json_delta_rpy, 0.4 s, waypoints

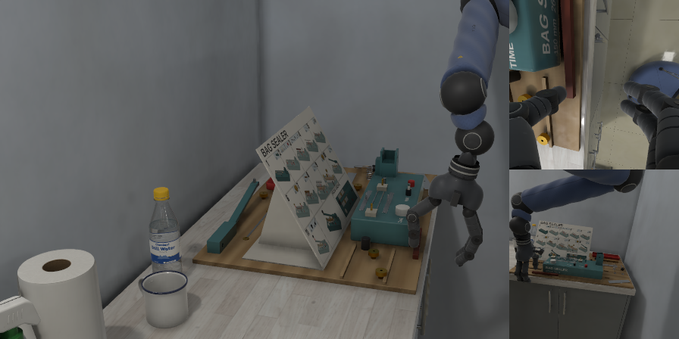R 496 -147 42, 21 5 -98, -94 -25 -21, 81, tips 0 -52 176, 15 52 178, -15 52 178. Base. Camera 119 1112 657, 54 -78 -32, -83 -56 -3

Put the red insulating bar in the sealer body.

{"arm": {"position": {"x": 46.7, "y": -4.0, "z": 12.8}, "rotation": {"roll": -3.2, "pitch": 11.3, "yaw": 1.1}, "grip": 0.28, "thumb": {"thumb_x": 0.0, "thumb_y": 20.3, "thumb_z": -17.2}, "index": {"index_x": 0.0, "index_y": -22.4, "index_z": -17.7}, "middle": {"middle_x": 0.0, "middle_y": -21.4, "middle_z": -17.7}}, "base": {"forward": 0.1, "left": -0.1, "turn_left": 0.0}}
